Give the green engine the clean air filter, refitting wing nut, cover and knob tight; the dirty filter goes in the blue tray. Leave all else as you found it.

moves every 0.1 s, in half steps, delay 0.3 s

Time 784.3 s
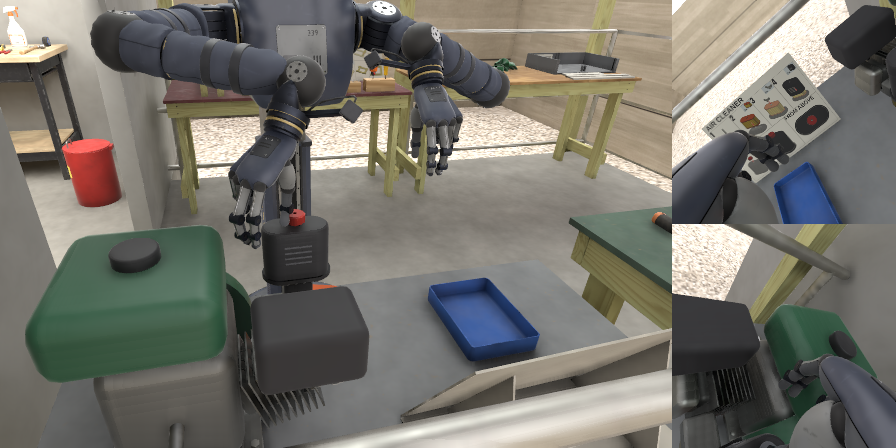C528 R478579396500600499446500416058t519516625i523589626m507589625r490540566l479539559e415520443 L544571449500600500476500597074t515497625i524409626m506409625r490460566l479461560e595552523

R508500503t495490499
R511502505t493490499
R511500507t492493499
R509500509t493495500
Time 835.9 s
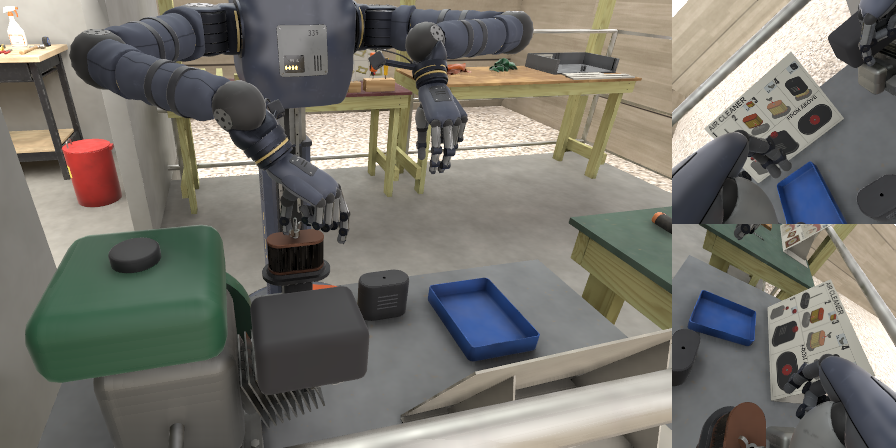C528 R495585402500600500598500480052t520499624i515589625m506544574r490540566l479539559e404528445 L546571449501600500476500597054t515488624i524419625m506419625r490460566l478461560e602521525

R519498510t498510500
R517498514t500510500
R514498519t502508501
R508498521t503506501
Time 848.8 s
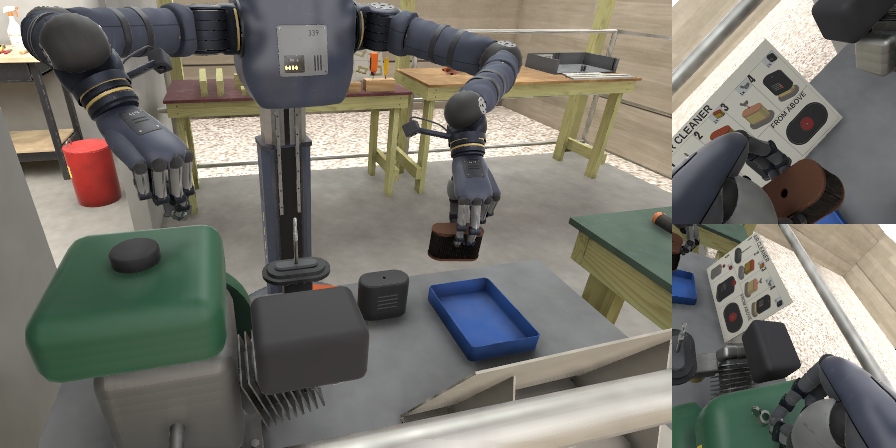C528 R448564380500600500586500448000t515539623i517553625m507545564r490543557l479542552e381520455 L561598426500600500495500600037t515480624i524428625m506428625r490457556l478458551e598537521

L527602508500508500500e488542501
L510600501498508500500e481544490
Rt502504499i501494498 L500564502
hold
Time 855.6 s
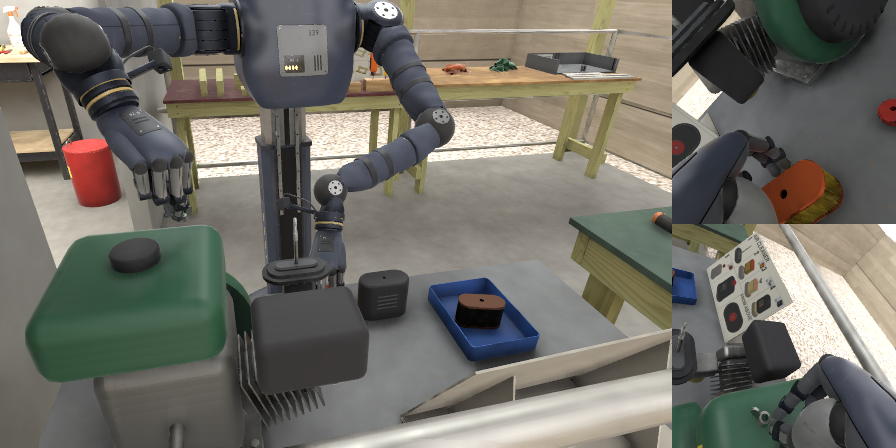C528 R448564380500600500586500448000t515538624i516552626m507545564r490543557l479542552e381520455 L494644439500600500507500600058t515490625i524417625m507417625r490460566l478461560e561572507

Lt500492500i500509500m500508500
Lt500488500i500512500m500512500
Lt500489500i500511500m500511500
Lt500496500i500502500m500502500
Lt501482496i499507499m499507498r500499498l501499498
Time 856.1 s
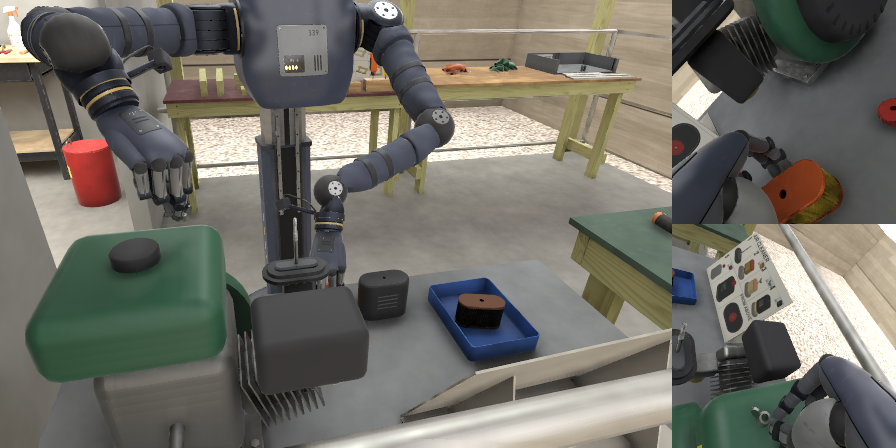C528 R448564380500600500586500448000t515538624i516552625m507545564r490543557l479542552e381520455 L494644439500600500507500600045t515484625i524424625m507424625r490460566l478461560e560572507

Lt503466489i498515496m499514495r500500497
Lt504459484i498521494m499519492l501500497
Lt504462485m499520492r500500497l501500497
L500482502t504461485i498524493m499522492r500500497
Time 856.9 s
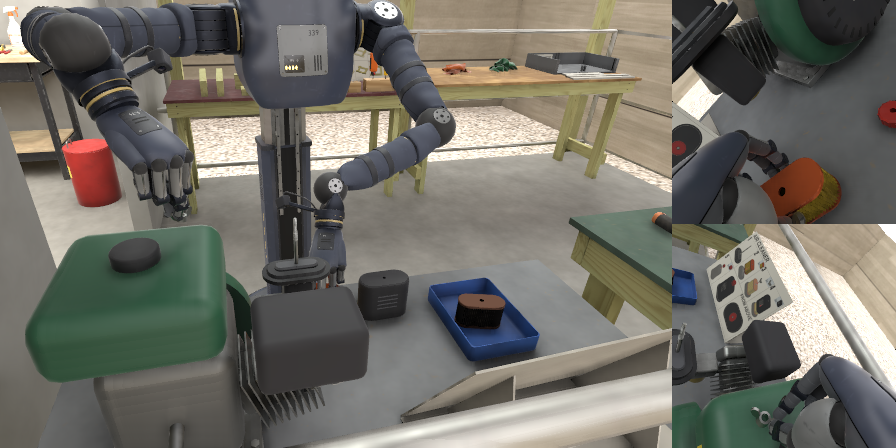C528 R448565380500600500586500448000t515538624i516552625m507545564r490543557l479542552e381520455 L494639439500600500507500600036t515479624i524427625m506427625r490460561l479461555e562571506

L496426520t501486497i499508499m500508498l500499498e517470490
L498444516t501488498i499507499m500507499r500499498
L497474506i499508498m500507498r500499499l500499498
Lt501482496i499510498m500509497l500499499
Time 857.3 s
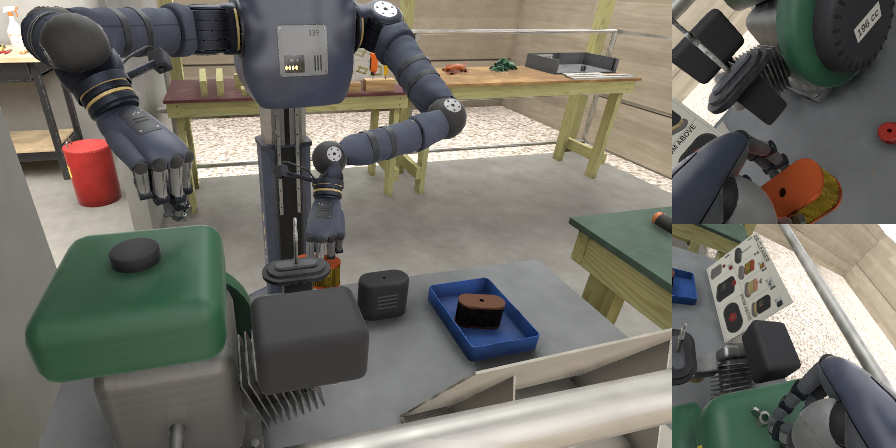C528 R448564380500600500586500448000t515538624i516552625m507545564r490543557l479542552e381520455 L493624442500600499508501600037t515479624i524427626m506427625r490460558l478460553e566566505

L500500500t502477495i499511498m500510497r500499499
Lt502473493i499512497m499512496r500499499
L502474500500498500500t503471492i499514497m499513496r500499499
L502428496500492500500t502472492r499499499
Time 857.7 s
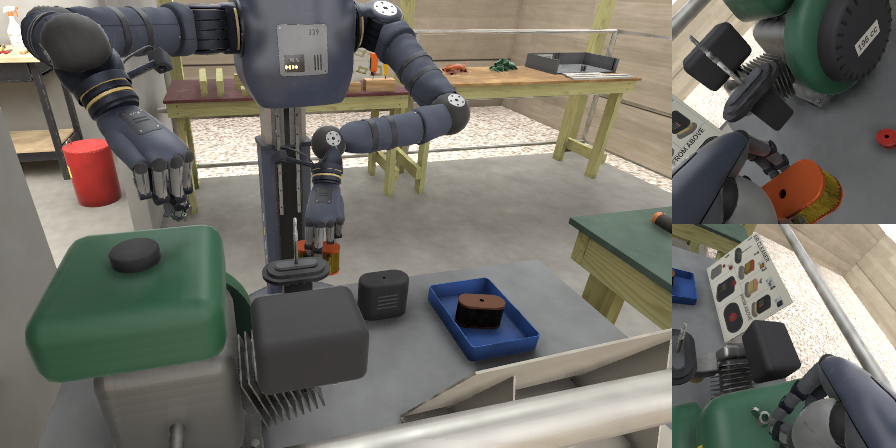C528 R448565380500600500586500448000t515538624i516552625m507545564r490543557l479542552e381520455 L493619444500600500508500600037t515481624i523428625m507428625r490459557l478459551e567563504

L501396492500490500500t502473493i499513497m500512496e504456476
L501388492500490500500e503446472
L503388492500490500500t502476494i498512497m500511496e499446472
L503390494502488500500t502478495i498511498m499510497e496448474
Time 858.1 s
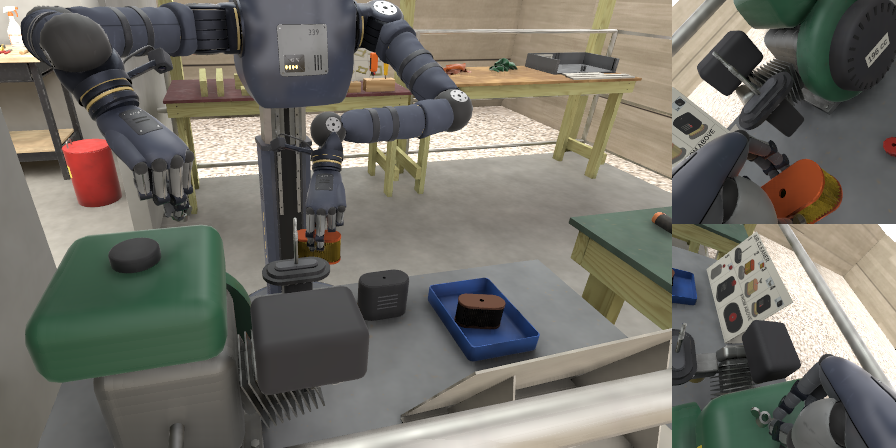C528 R448564380500600500586500448000t515538624i516552625m507545564r490543557l479542552e381520455 L493606443500600500503500600037t514480624i524428626m506428625r490457556l478459551e568558501

L503390492502488500500t502479495i499510498e489444473
L501390488500490500500t502480495m499509497
Rt502506498i501492497 L497402468500488500500t502480496i499510498
L488424439500486500500t502481496
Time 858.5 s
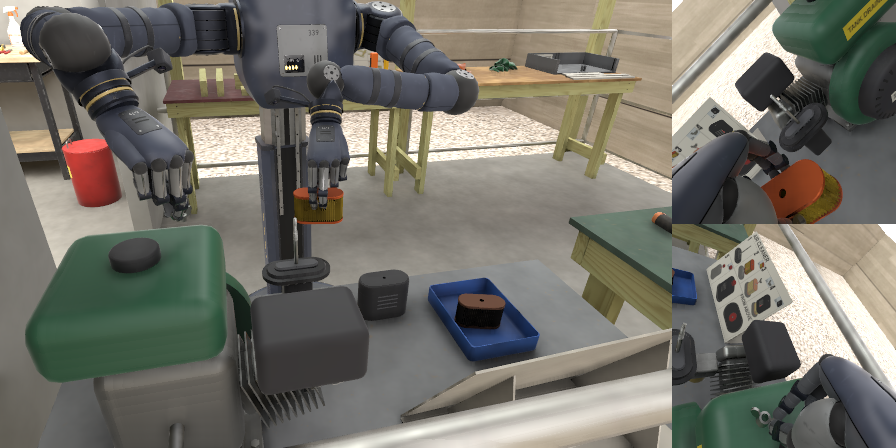C528 R448564380500600500586500448000t515538624i516552625m507545564r490543557l479542552e381520455 L494582441500600500494500600037t514480624i523428626m506428625r489457556l478459551e567546495

L480454415500488500500t502479495m500510497
L475484400500488498500e431464468
L472502396500488498500t502477495i499511497e427454471
L472510398498490500500e430440476
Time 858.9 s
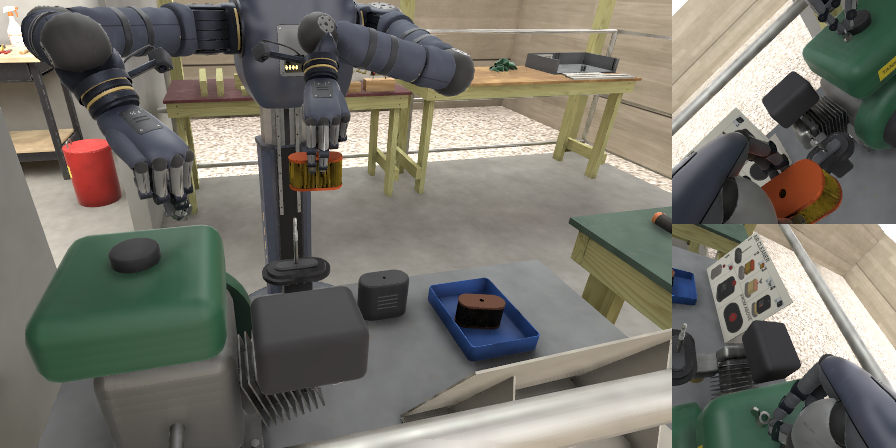C528 R448564381500600500586500448000t516538624i517552625m507545564r490543557l479542552e381520455 L491565429500600500485500599037t515480624i524428626m506428625r489457556l478459551e558536489

L483508423496492500500t502477494e442450483
L495502464t503476494m499511497e471476493
L501500492t503475493i499512497m499512496
Lt503474493i499513497
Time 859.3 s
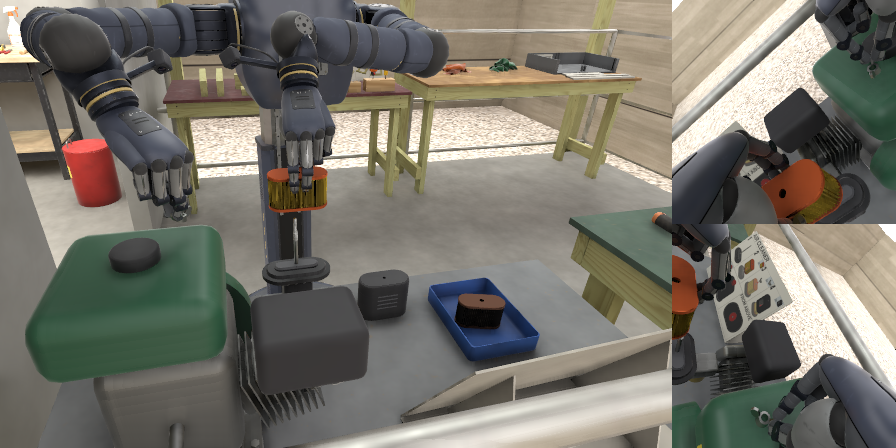C528 R448565380500600500585500448000t516538624i517552625m507545564r490543557l479542552e381520455 L486566408501600501477499597037t515480624i524428625m507428625r489457556l478459551e543525483

Lt502474493
hold
L498502500
L498508502
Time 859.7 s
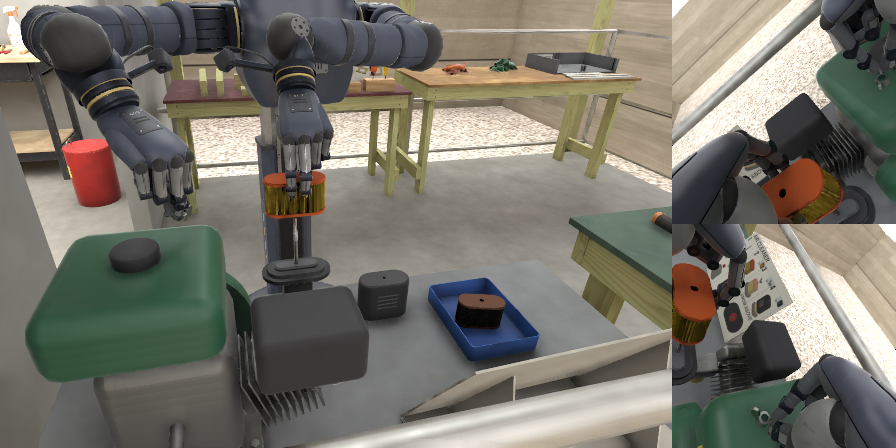C528 R448564381500600500586500448000t516538624i517552625m507545564r490543557l479542552e381519455 L486566407500600500477500597037t515480624i524428625m506428625r489457556l478459551e542525483

L500516502t502476494e502496500
L502518502
L502518500
L500526500
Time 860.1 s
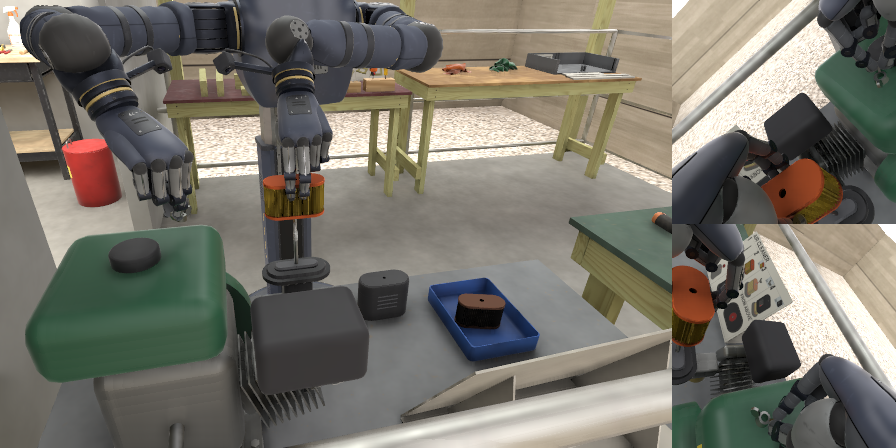C528 R448565380500600500586500448000t516538624i517552625m507545564r490543557l479542552e381519455 L485567408500600500477500597037t515480624i524428625m506428625r489457556l478459551e542525483

L500534500t502477494i498512497m500511496
L500542500
L500548502
L500550500t502475493
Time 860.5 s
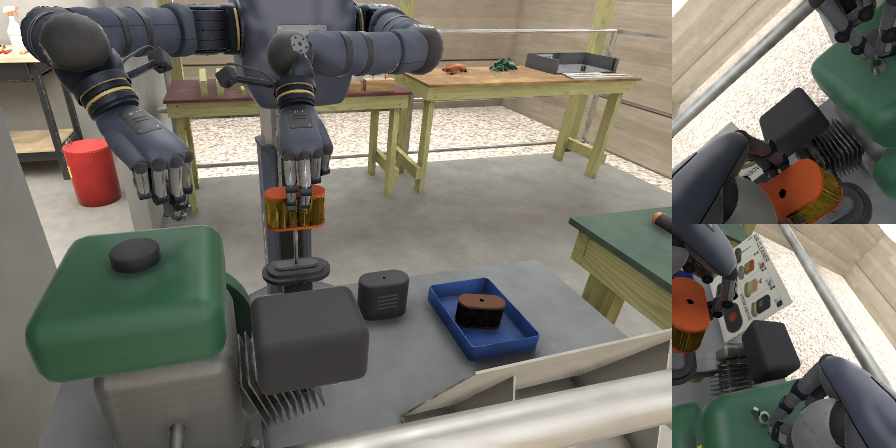C528 R448564380500600500585500448000t516538624i517552625m507545564r490543557l479542552e381520455 L485574407500600500477500597037t515480624i524428625m506428625r489457556l478459551e543527484

L500550500
L500546502
L500540502t502474493i499513497m499512496
L500530500
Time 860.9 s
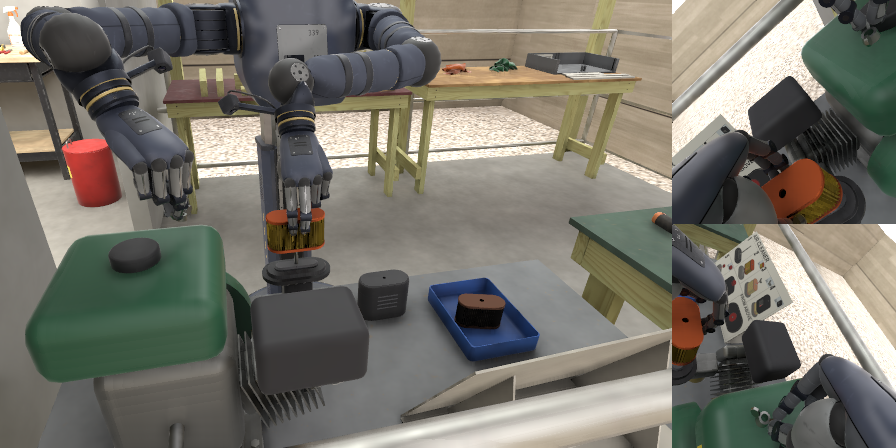C528 R448564380500600500586500448000t516538624i517552625m507545564r490543557l479542552e381520455 L486585407500600500477500597037t515480624i523428625m507428625r489457556l478459551e542534484

L500520500e498502500
L500512502e500498500
hold
hold
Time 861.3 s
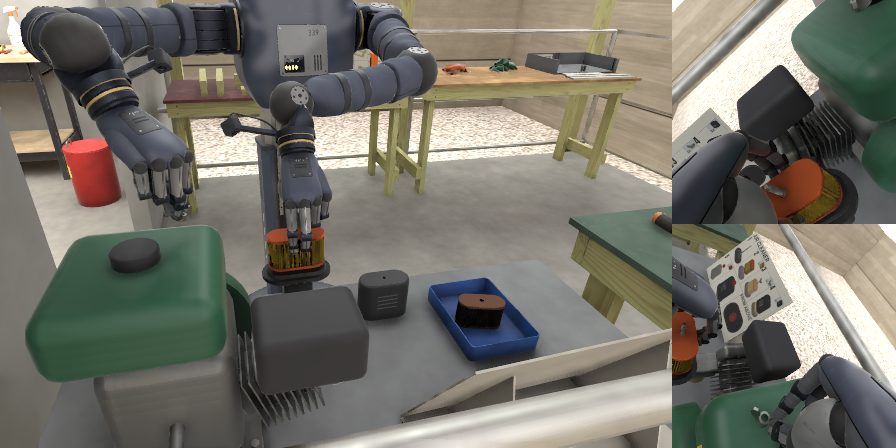C528 R448564380500600500586500448000t516538624i517552625m507545564r490543557l479542552e381520455 L485592407500600500477500597037t515480624i523428625m506428625r489457556l478459551e541537484

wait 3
L502498502
hold
hold
Lt501481496i499510498m500509497
Lt500493499i500503499m500503499
Lt500501500i500499500m500499500
Lt500502500i500498500m500498500
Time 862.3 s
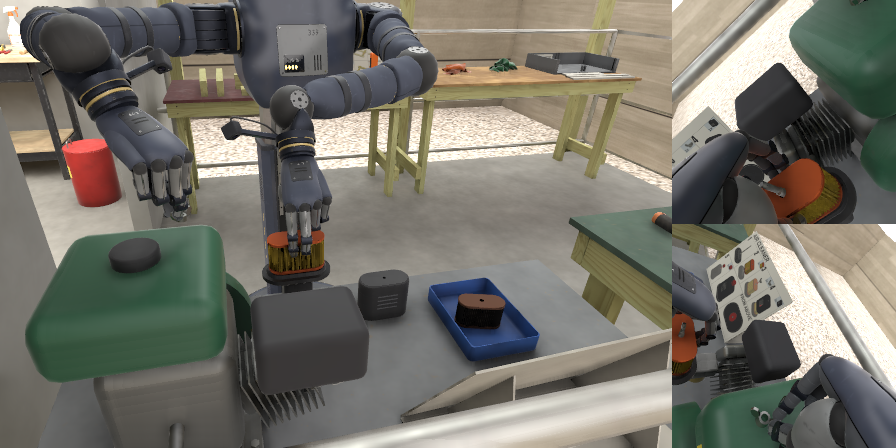C528 R448565380500600500586500448000t516538624i517552625m507545564r490543557l479542552e381520455 L485592408500600500477500597038t515481624i524427625m506427625r489457556l478459551e542537485

Lt500503500i500497500m500497500
Lt500504500i500496500m500496500
Lt500507500i500493500m500493500r500500503l500500503
Li500494500m500494500r500501504l500501503
Lt500503500r501502507l501502506
Lm500498500r500500504l501501503
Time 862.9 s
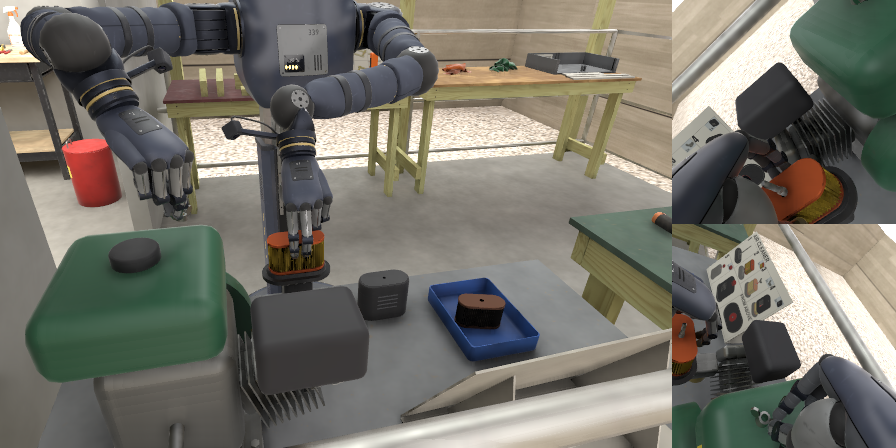C528 R448564380500600500586500448000t516538624i517552625m507545564r490543557l479542552e381520455 L486592408500600500477500597046t515485624i524423625m506423625r489457556l478459551e542537485

L500494500r500499504l500500503
L500462500r500500502l500500502
L500426502r500500502
L504410504
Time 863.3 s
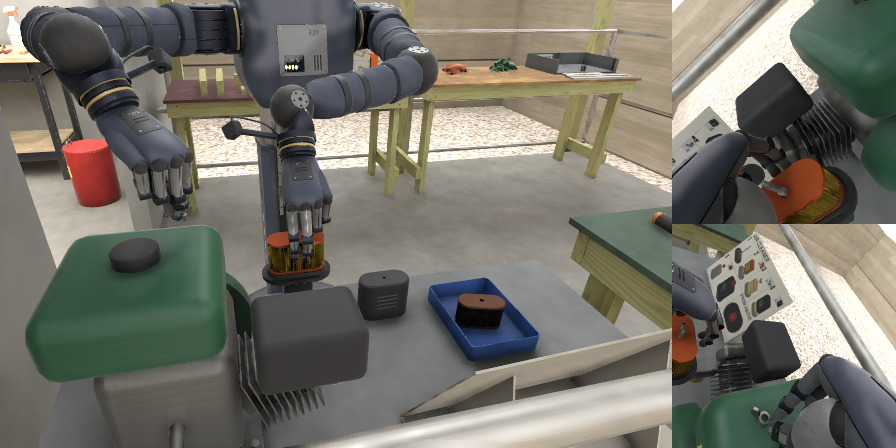C528 R448564380500600500586500448000t516538624i517552625m507545564r490543557l479542552e381520455 L486592408500600500477500597056t515489624i524418625m506418625r490458563l478460557e542537485

L513416511r500501501l501500501
L541448532r500501501e557472511
R509500505 L571480554e588486522
R540504524 L588498564r500501501l500501501e604502535
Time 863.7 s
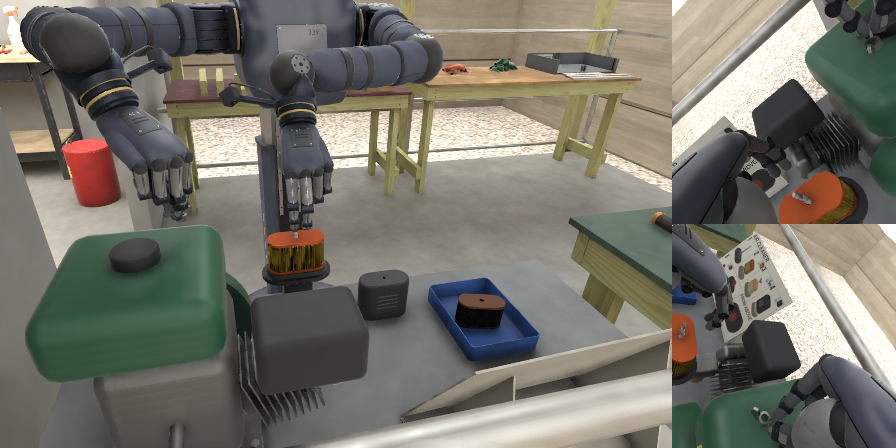C528 R448564380500600500586500448000t516538624i517552625m507545564r490543557l479542552e381520455 L487575409500600499477501597056t515489624i524418625m506418625r490459565l478460558e545529484

R573508547 L591504568e602504543
R586508558 L591508570e599508551
R586508560 L589506570e594506558
R586510560 L587512568502498500500e584506560
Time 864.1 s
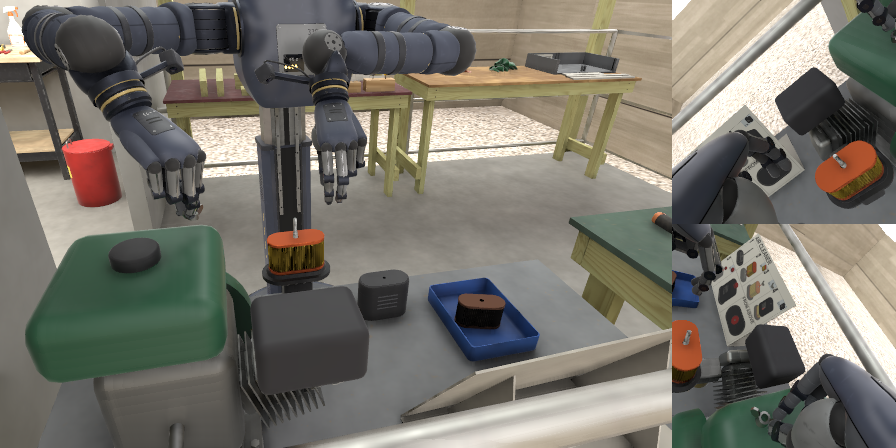C528 R456566386500600500586500448000t516538624i517552625m507545564r490543557l479542552e381520455 L504572421500600499477501597056t515489624i524418625m506418625r490460566l478461560e566528491

R584512556 L582522565e581510567
R579518553 L567550552e560526559
R567520546 L548580536e538542547
R537516527 L526598518e517548529
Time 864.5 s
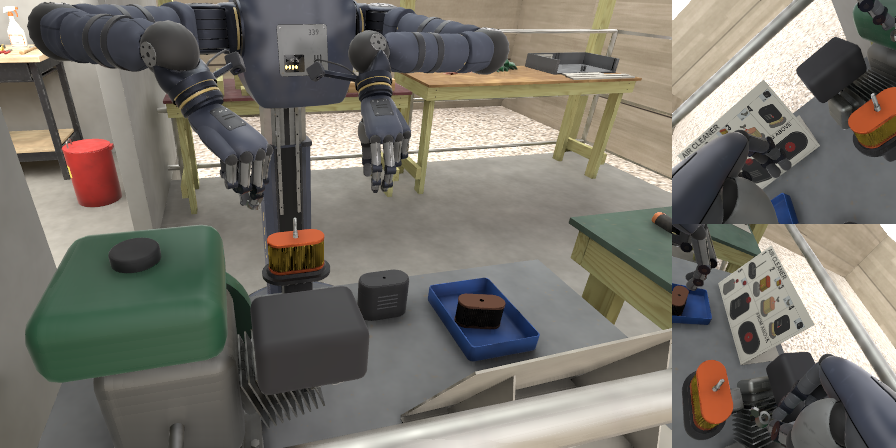C528 R475568398500600500585500448000t516538624i517552625m507545564r490543557l479542552e386518452 L523575436500600499476501597056t515489624i524418625m506418625r490460566l478461560e586529504

R511506507 L507608507e499550512
L498608500
R498498498500500498500 L498602500
Rt500507498 L500562502
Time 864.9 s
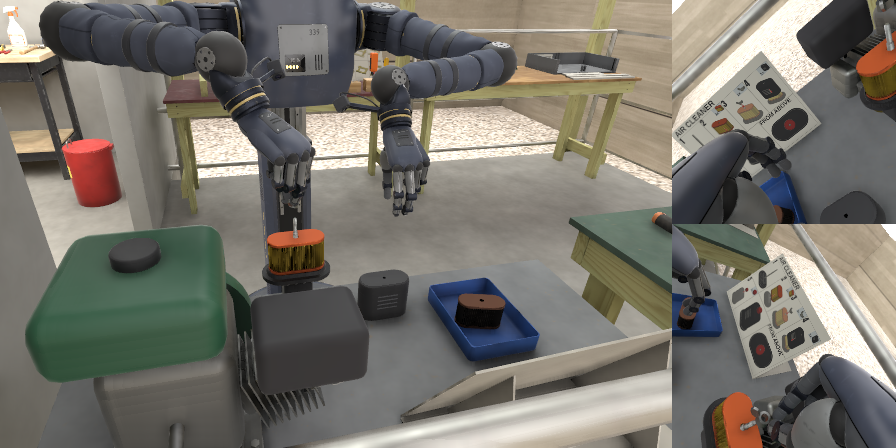C528 R485571405500600500585500448000t516538624i517552625m507545564r490543557l479542552e391518450 L530592441500600500476500597056t515489624i524418625m506418625r490460566l478461560e591537511

L502520502
L500500500
R498500500
hold
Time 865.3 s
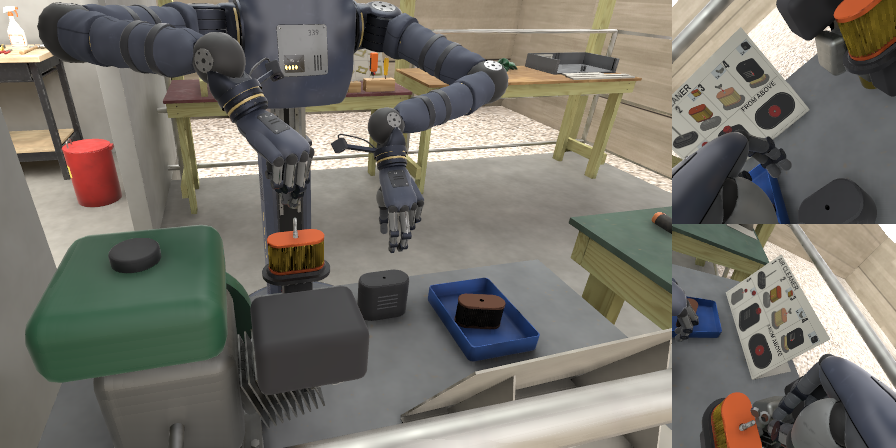C528 R485571404501600500585499448000t515538624i517552625m507545564r490543557l479542552e391518450 L530609441500600500476500597056t515489624i524418625m506418625r490460566l478461560e589547512

hold
R502516500
R502530500
R502528502
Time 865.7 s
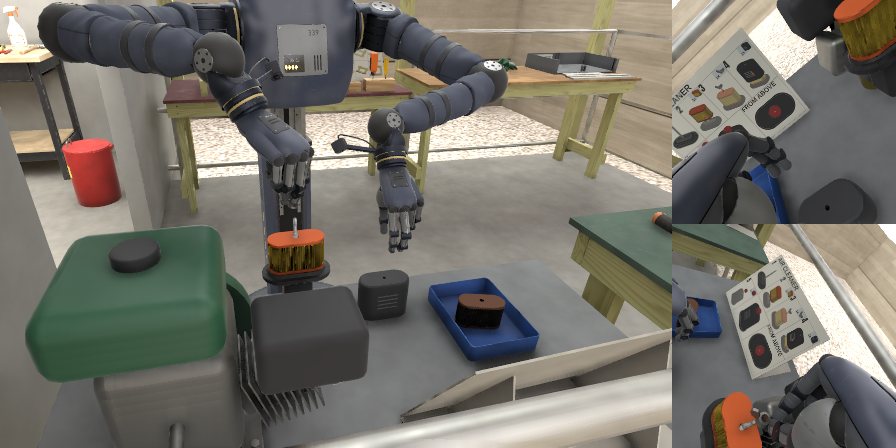C528 R484571404501600500585499448000t515538624i517552625m507545564r490543557l479542552e391518450 L529609441500600500476500597056t515489624i524418625m506418625r490460566l478461560e589547512

R500520500
R500516500
R500518500
R500522502
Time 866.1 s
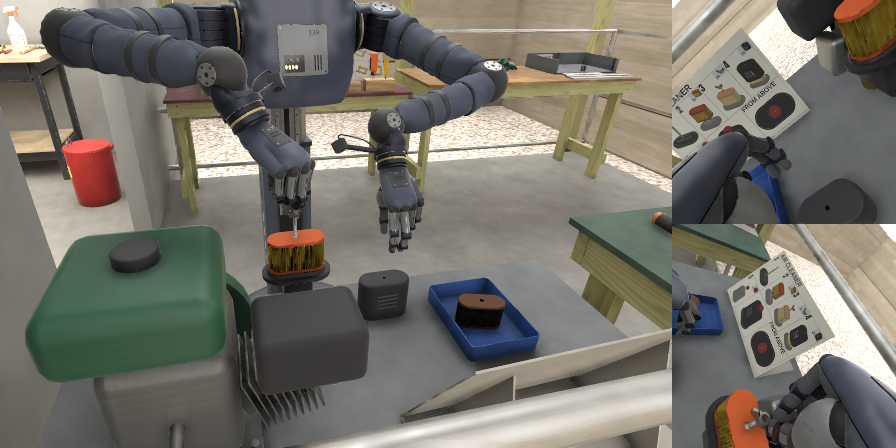C528 R485577404501600500585499448000t515538624i517552625m507545564r490543557l479542552e391521450 L529609441500600500476500597056t515489624i524418625m506418625r490460566l478461560e589547512

R500526500
R500526500
R498524500
R498516500
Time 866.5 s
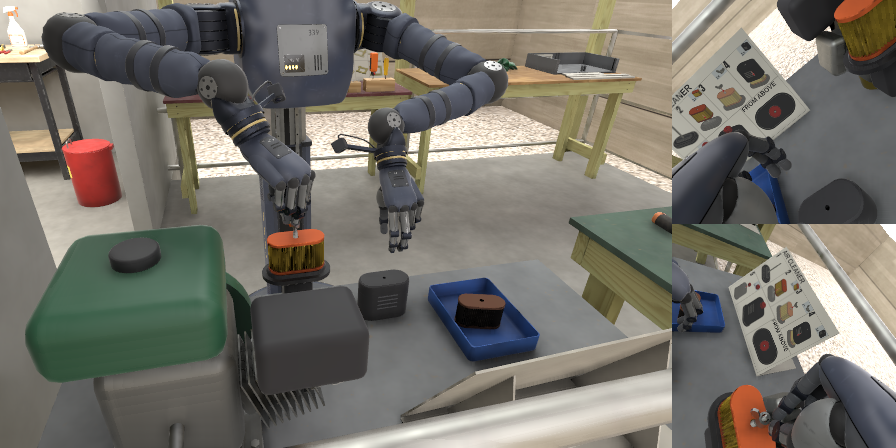C528 R485581404501600500585499448000t515538624i517552625m507545564r490543557l479542552e391523449 L529609441500600500476500597056t515489624i524418625m506418625r490460566l478461560e589547512

hold
hold
Rt502507498
R500504500500502502500t502505498i501495498 L500508500t500504500i500495500m500496500
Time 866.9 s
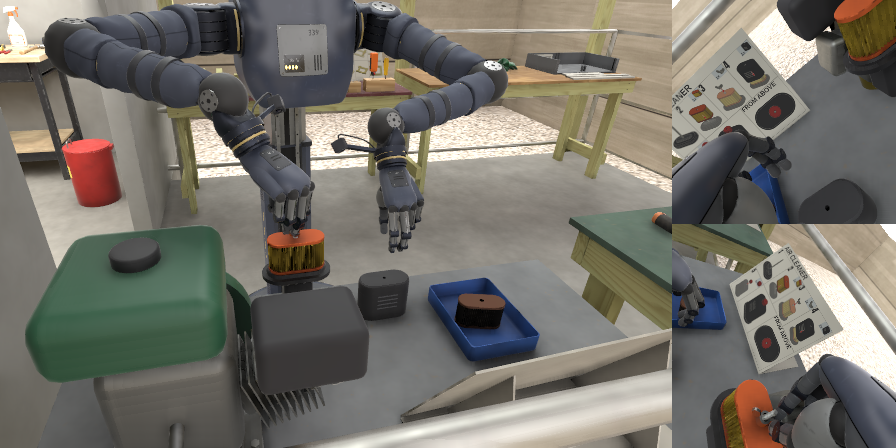C528 R485584404501600500585499448000t515538624i517551625m507545564r490543557l479542552e391524449 L529609441500600500476500597056t515489624i524418625m506418625r490460566l478461560e589547512

R498504500500516502500t500502500i500498500 L500546500t500509500i500491500m500491500
R498504498500530500500t500499500i500501500e502490500 L500582500e486536503
R500504496500536500500t500498500i500502500 L500562500
R501502494500536500500t500496500i500503499 L500520500
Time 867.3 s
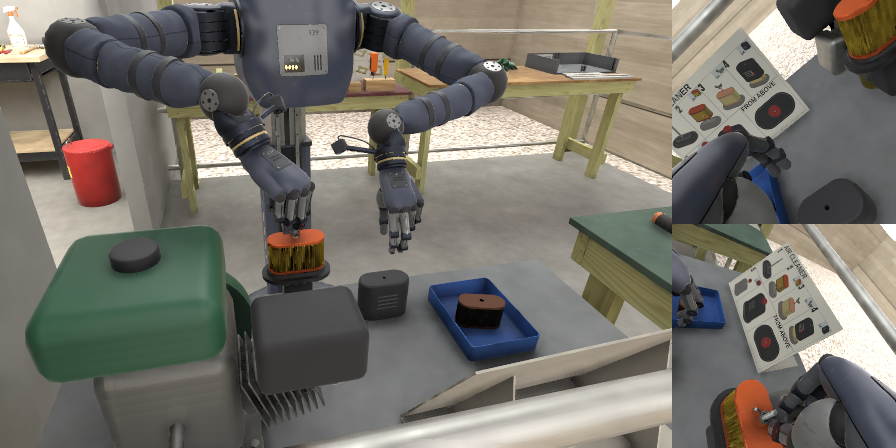C528 R485584404500600500583500444000t515537624i517552625m507545564r490543557l479542552e392524449 L529613441500600500476500597064t515492625i524413625m506414625r490460566l478461560e588549513

R499500494500536500500t500496500i499509501 Li500499500
R500500496500536500500t500488500i498517499m500499504r500500502l500499502
R502498496500538500500t500482500i498522500m500497505r500498506l501497503 L502500500
R502498496500538500500t500476500i499525500m500498505l500499503
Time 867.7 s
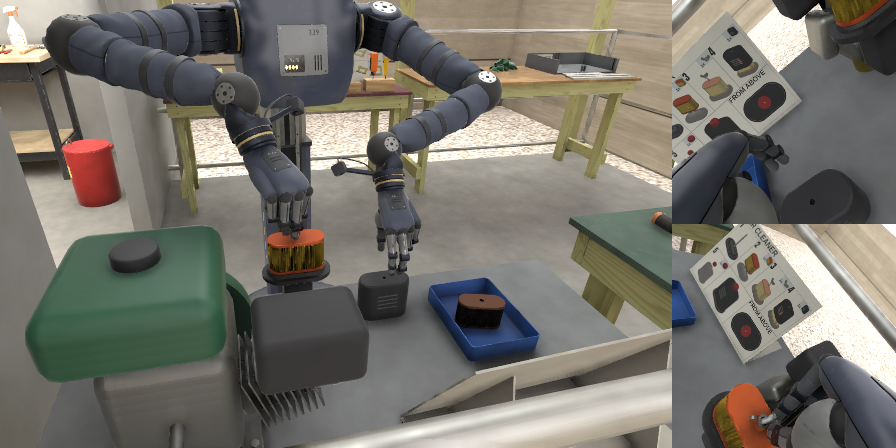C528 R484585403501600500567500426000t515534625i517553626m507545564r490543557l479542552e393523449 L529621441500600500476500597074t515498625i524409625m506409625r490460566l478461560e586553513

R500500500500536500500t500480500i500522500m500499504r500500503l500499502e519494492
R500500502500534500500m500501505r500500502l500500502
R504498502500530502500r500500502
R508500501500524502500l500500502
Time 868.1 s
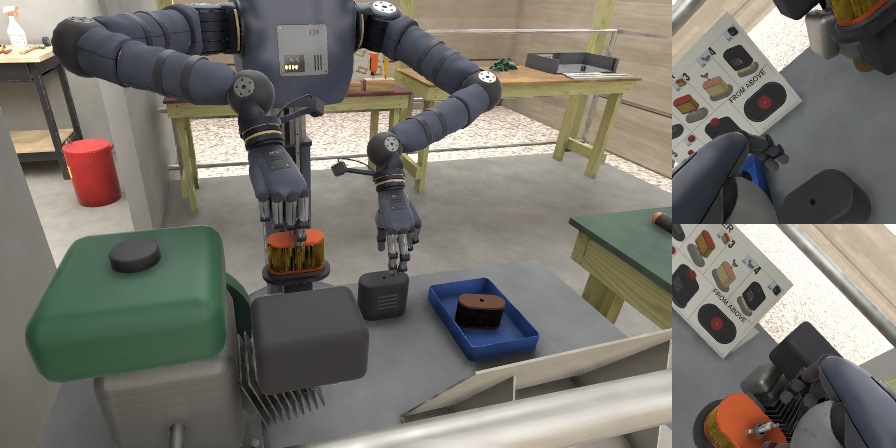C528 R485585402501600500540500409038t515510625i515583626m507542570r490541563l478540555e397523447 L530621441500600500476500597074t515498624i524409625m506409625r490460566l478461560e586553513

R514500499500514500500
R518502496500504500500r500499501l500500502
R517502492
R517500490r500499501l501500501
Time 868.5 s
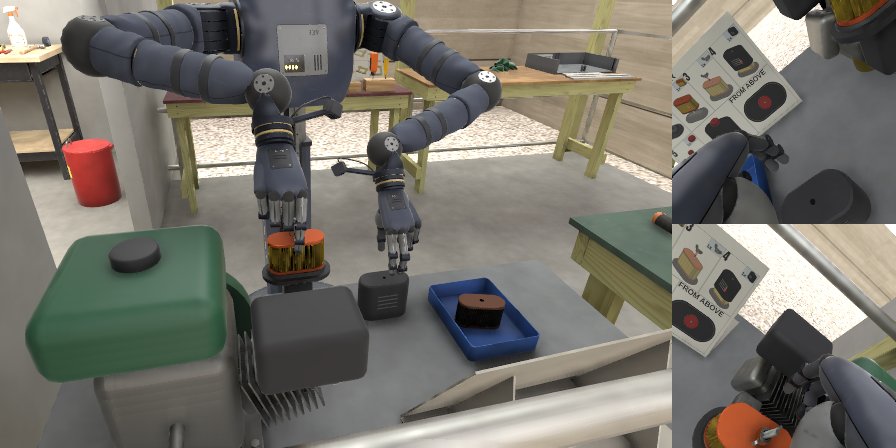C528 R486585402501600500524500403047t515504625i515589625m507543574r490541565l478539558e402523446 L530621441500600500476500597074t515498624i524409625m506409625r490460566l478461560e586553513

R517498488
R515500487t502502500l501500501
R513500487t503504500
R508500483t503505500
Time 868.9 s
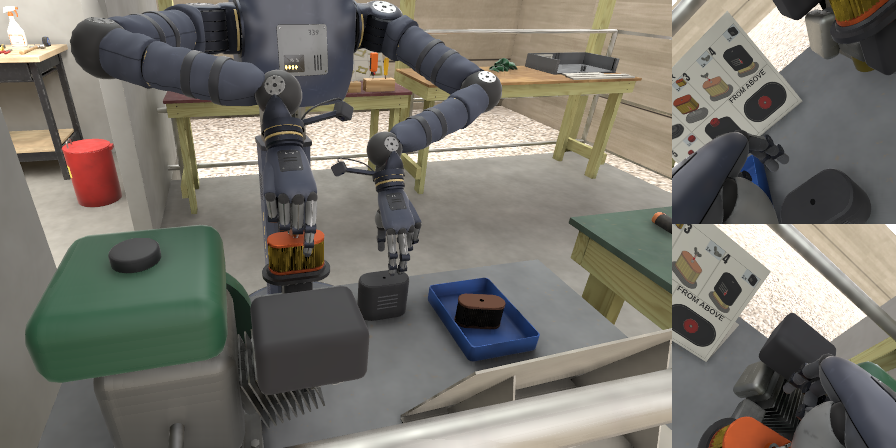C528 R490585400500600500523500403050t513501624i515589625m507543574r490540566l479539559e406524445 L529621441500600500476500597074t515498624i524409625m506409625r490460566l478461560e586553513

R504498482t503506500
R500498482t503507500
R494500482
R488500483t500507500
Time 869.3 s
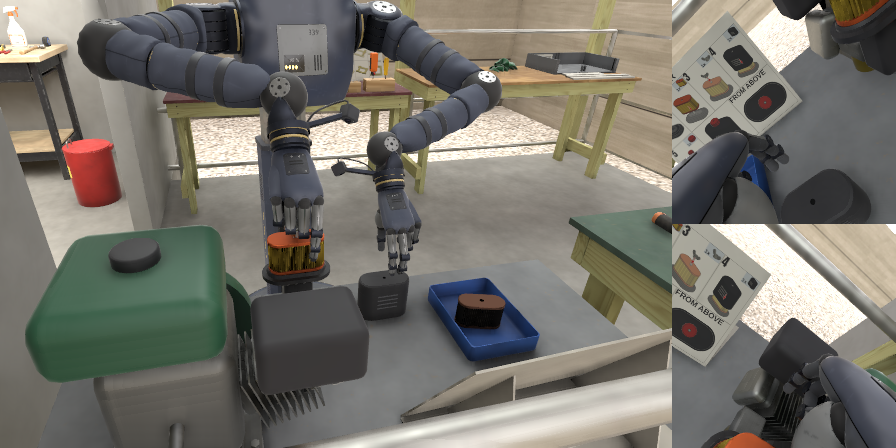C528 R491585398500600500524500403051t514500624i515589625m507543574r490540566l479539560e408524444 L530621441500600500476500597074t515498624i524409625m506409625r490460566l478461560e586553513

R485500487
R481500490t497506501
R479500494
R478502500t495502501e482492504
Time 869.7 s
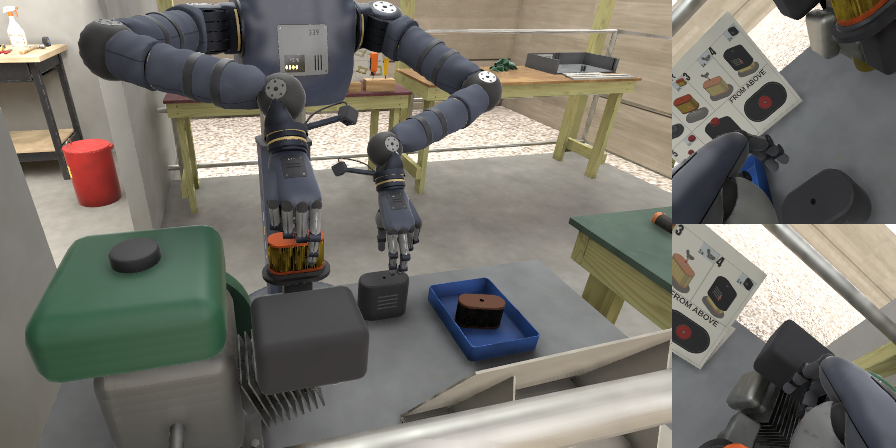C528 R490585394501600500524500403046t519505624i515589625m507543574r490540566l479539560e408524444 L530621441500600500476500597074t515498624i524409625m506409625r490460566l478461560e586553513

R480502506t494500500
R481502510t494498500
R483502512t494496499
R487502515t495495499
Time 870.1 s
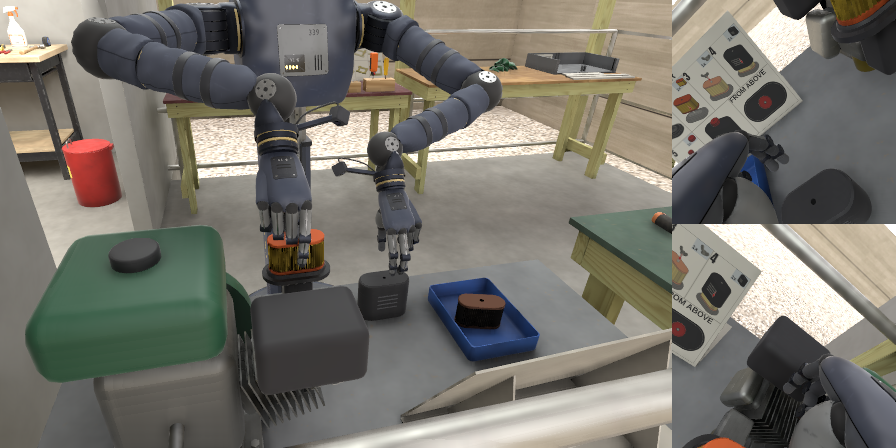C528 R487585394501600500523500403041t518510625i515589625m507543574r490540566l479539560e405524445 L530621441500600500476500597074t515498624i524409625m506409625r490460566l478461560e587552513

R494502519t496494499
R498500520t498493499
R504500520t499493499
R510500517t501493499
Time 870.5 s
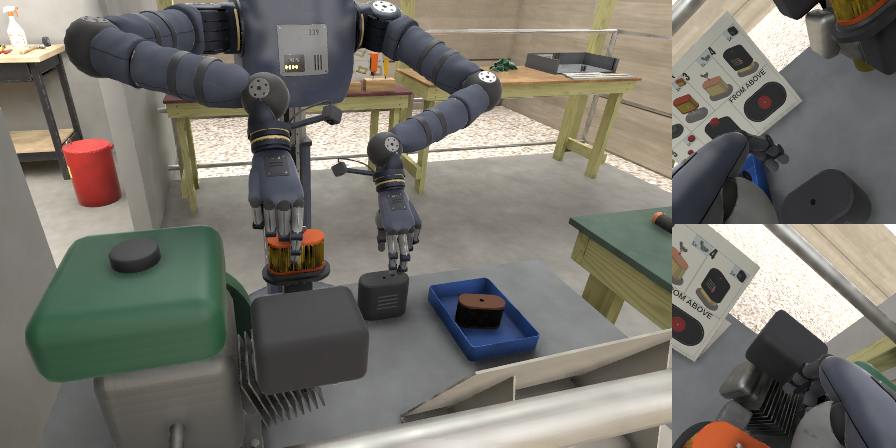C528 R484585397501600500523500403042t513509624i515589625m507543574r490540566l479539560e402523446 L530621441500600500476500597074t515498624i524409625m506409625r490460566l478461560e586552513

R513500515t502494500
R515500511t504495500
R517498506
R518498502t505498500
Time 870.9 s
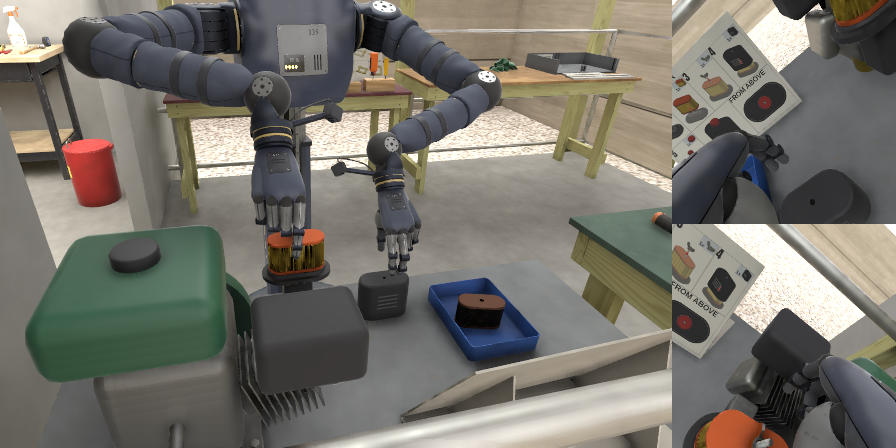C528 R485585400501600500524500403047t511504623i515589625m507543574r490540566l479539560e401523446 L529621441500600500476500597074t515498624i524409625m506409625r490460566l478461560e586552513

R520500498
R518500494t506500501
R515500491t505502501
R511500485t505503501
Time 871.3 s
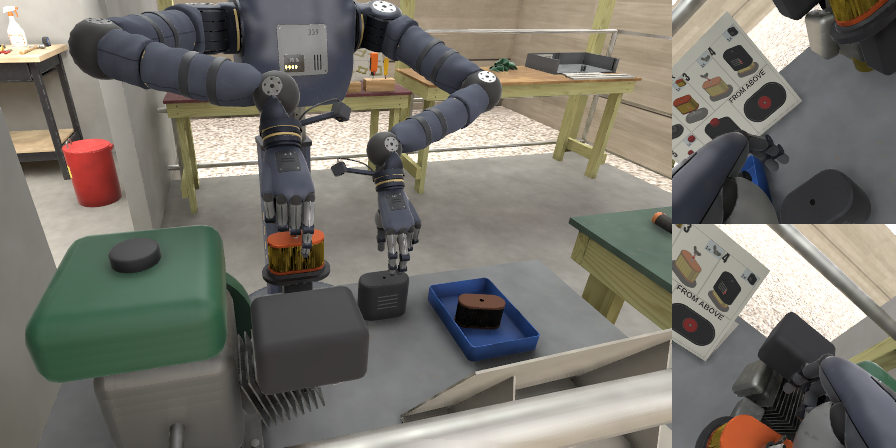C528 R489585401501600500524500403051t512500623i515589625m507543574r490540566l479539560e405524445 L529621441500600500476500597074t515498624i524409625m506409625r490460566l478461560e586552513

R506500481t504505501
R502500482t503506501
R498500482t502507501
R494500482t501508500
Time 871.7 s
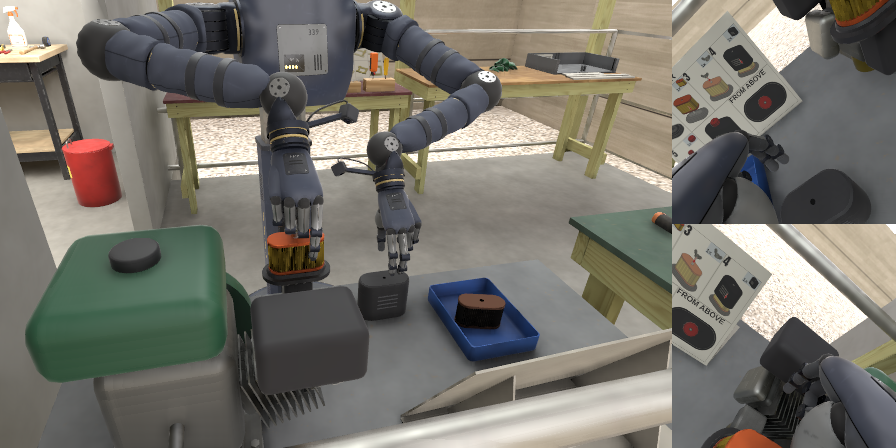C528 R491585398500600500524500403052t516499624i515589625m507543574r490540566l479539560e408524444 L530621441500600500476500597074t515498624i524409625m506409625r490460566l478461560e586552513

R491500485t500508500
R485500487t499508500
R481500490t498506500e490492501
R479500494t497505500
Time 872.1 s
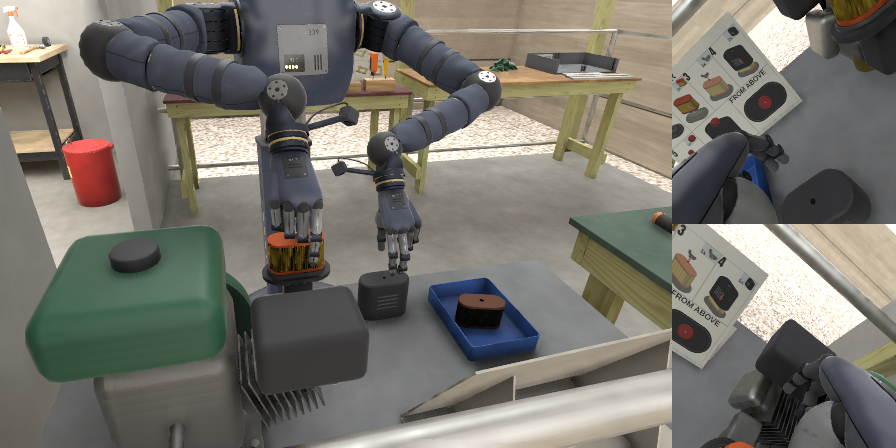C528 R491585395501600500524500403048t519503624i515589625m507543574r490540566l479539560e408525444 L530621441500600500476500597074t515498624i524409625m506409625r490460566l478461560e586552513

R478500500t496502500
R478500506t495500500
R481502510t495497500
R483502514t495495500
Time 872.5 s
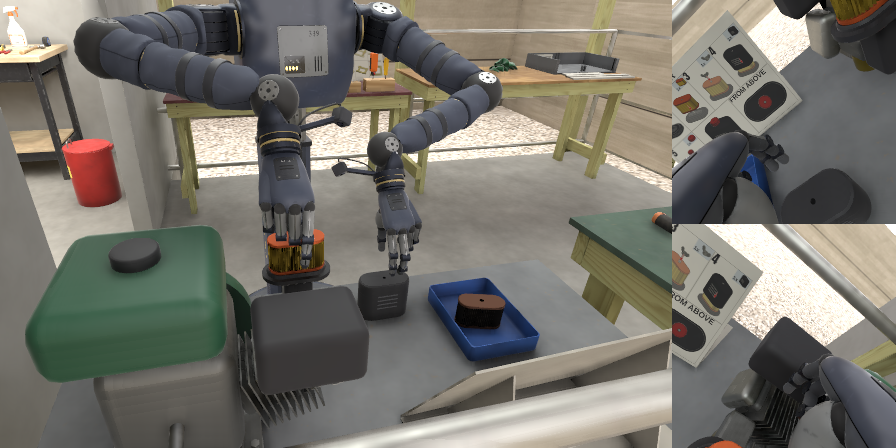C528 R488585394501600500523500403042t521509624i515589625m507543574r490540566l479539560e406523444 L530621441500600500476500597074t515498624i524409625m506409625r490460566l478461560e587553513

R488502517t496494500
R492502519t496492500
R496502520t496491499
R500504520t496489499
